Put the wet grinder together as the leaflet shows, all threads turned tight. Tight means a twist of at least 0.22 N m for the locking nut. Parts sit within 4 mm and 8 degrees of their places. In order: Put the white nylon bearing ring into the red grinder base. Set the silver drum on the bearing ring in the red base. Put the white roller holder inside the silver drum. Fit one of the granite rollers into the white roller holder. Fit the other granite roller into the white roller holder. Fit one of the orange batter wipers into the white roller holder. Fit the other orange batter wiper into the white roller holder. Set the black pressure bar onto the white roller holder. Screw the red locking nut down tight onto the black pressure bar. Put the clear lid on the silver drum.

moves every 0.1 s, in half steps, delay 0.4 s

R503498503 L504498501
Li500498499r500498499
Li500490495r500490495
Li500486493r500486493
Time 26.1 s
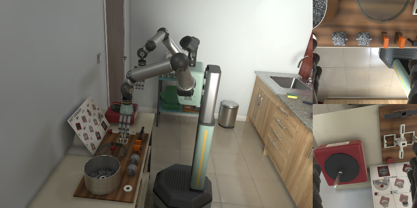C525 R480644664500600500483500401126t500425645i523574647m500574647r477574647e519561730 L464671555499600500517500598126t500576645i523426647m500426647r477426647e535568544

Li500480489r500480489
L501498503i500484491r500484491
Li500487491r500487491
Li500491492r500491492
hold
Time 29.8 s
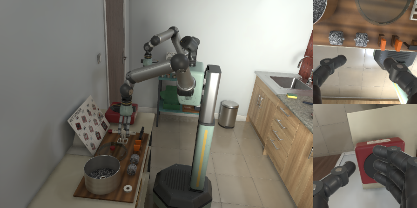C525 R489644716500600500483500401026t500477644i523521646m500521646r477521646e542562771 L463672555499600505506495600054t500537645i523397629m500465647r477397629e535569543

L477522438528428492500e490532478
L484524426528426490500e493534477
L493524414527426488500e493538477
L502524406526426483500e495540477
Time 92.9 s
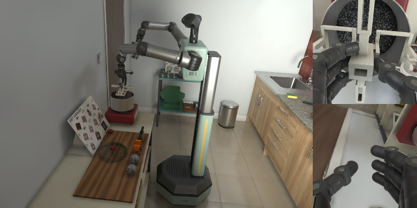C525 R455627803473596492524499403019t500481645i523517647m500518647r477517646e544559834 L437665706500600506489506401024t500518643i523484645m500476647r477485645e484574646

L502526494
L503526497
L503526499
L503530499
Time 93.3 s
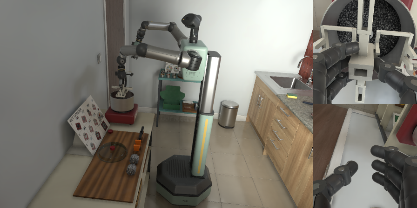C525 R455628804473596492524499403019t500481645i523517647m500518647r477517646e544559834 L437669707500600508490508401024t500518643i523484645m500476647r477485645e483577645

L503534497
L503546497
L503556497
L505558497
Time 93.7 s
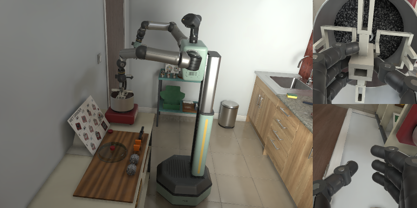C525 R455628804473596492524499403019t500481645i523517647m500518647r477517646e544559834 L437676707500600508489508401024t500518643i523484645m500476647r477485645e483581645

L503550497
L503538497
L503524499
L505512497
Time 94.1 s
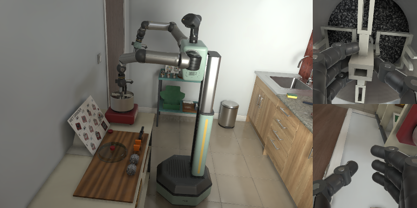C525 R455628804473596492524499403019t500481645i523517647m500518647r477517646e544559834 L437687707500600508489508401024t500518643i523484645m500476647r477485645e482587646

hold
L503498497t500476489i500511496m500523492r500513495
hold
Lt500481492i500508497m500518494r500509496
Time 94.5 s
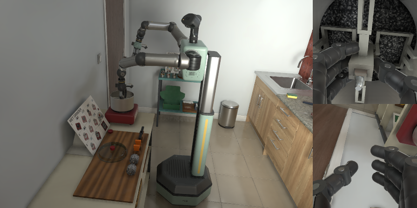C525 R455628804473596492524499403019t500481645i523517647m500518647r477517646e544559834 L437695707500600508489508401024t500518643i523484645m500476647r477485645e482593648

Lt500493498i500503499m500506499r500503499
Lt500500499i500499500m500499500r500499500
Lt500500499
Lt500500499i500499500m500499500r500499500
Lt500501500i500499500m500499500r500499500
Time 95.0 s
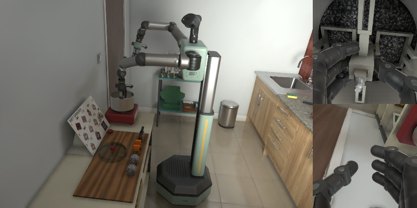C525 R455628804473596492524499403019t500481645i523517647m500518647r477517646e544559834 L437695707500600508489508401024t500518644i523485645m500476647r477485645e482593648

Lt500502500i500497500m500497500r500497500
Lt500508501i500492501m500493500r500491501
Lt500511501i500490501r500490501
Lt500509501m500497499r500491501
Li500494501m500501500
hold
